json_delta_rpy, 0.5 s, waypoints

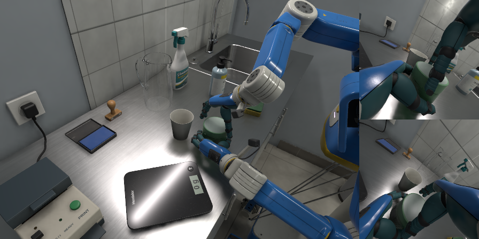R 424 249 1001, 0 0 -100, 97 -23 0, 96, tips 15 -12 123, 21 106 124, 4 106 125. L 424 248 943, 37 -86 -35, -92 -40 0, 84, tips 15 2 124, 21 -95 126, 4 -97 125. Camera 208 754 1461, 45 -62 -64, -79 -61 5

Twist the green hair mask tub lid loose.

{"right": {"position": {"x": 0.2, "y": -0.1, "z": -6.4}, "thumb": {"thumb_x": 0.0, "thumb_y": 2.5, "thumb_z": 0.5}, "index": {"index_x": 0.0, "index_y": -2.5, "index_z": 0.5}, "middle": {"middle_x": 0.0, "middle_y": -2.5, "middle_z": 0.0}}, "left": {"position": {"x": 0.3, "y": -0.1, "z": -0.2}, "rotation": {"roll": 0.0, "pitch": 0.1, "yaw": 0.0}, "grip": 0.76, "thumb": {"thumb_x": 0.0, "thumb_y": -7.3, "thumb_z": 0.5}, "index": {"index_x": 0.0, "index_y": 3.9, "index_z": 0.0}, "middle": {"middle_x": 0.0, "middle_y": 8.1, "middle_z": 0.0}}}
